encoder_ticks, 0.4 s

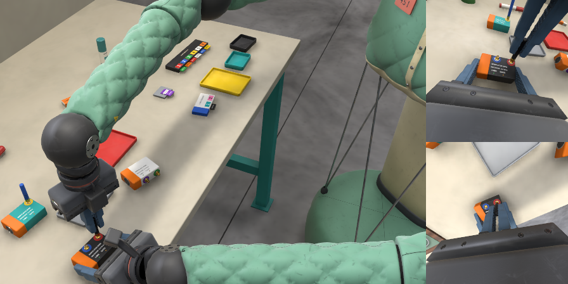R joints 90 0 -97 42 -85 85 112, 1019 103 69, 0 0 -100, -94 -34 0, 7. L joints 78 38 -92 73 138 -27 116, 1032 135 20, 45 -77 -45, -87 -50 0, 74. Torso joints 580. Camera 1069 692 761, -34 -66 -67, -89 46 0
3073,2048,947,2526,1083,3014,3323,7,2936,2480,996,2874,3623,1745,3372,74,580

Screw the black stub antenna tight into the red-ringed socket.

3074,2047,943,2522,1088,3013,3661,22,2932,2482,1002,2875,3625,1742,3365,64,580
